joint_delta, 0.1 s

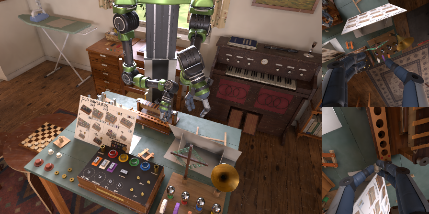R joints -52 -5 110 -40 -100 -98, 355 21 151, 2 5 -100, -79 61 1, 2, tips 0 -10 145, 12 10 148, -12 10 146. L joints -15 55 85 -35 -108 -150, 702 124 529, 1 5 -100, 80 60 4, 44, tips 0 31 145, 12 -31 147, -12 -30 147. Torso joints 729. Base. Camera 1404 -78 1133, -77 5 -64, 4 100 3

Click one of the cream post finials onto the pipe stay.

R460522440517501517498t500512495i500489495m500492496 L500500500500500500499t500500500i500500499m500500500 B500500500
